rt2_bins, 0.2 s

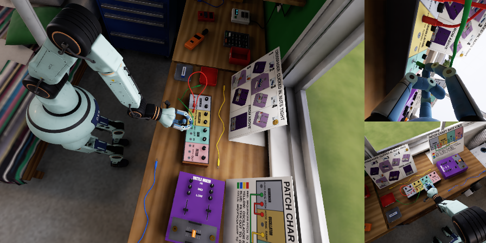R 553 -174 980, 90 -20 -39, 32 -29 90, 13, tips 0 27 99, 8 4 146, -6 5 146. Base. Camera 434 -517 1759, 10 42 -90, 99 -10 6

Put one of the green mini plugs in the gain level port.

0 128 128 126 128 128 128 255 128 128 128 128 128 128 128 128 128 128 128 128
